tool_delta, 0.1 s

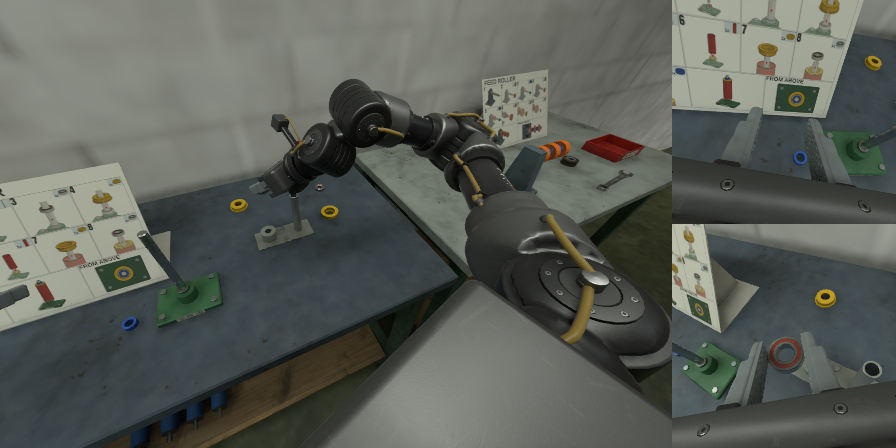R -166 330 475, -73 57 37, 45 0 90, 33. L -523 353 206, -21 56 80, 97 0 26, 41. Base. Head -39 44. Camera 567, 0 69 72, 100 0 0

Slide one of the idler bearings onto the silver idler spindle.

R525442516516500489467 L500500500 B500500500
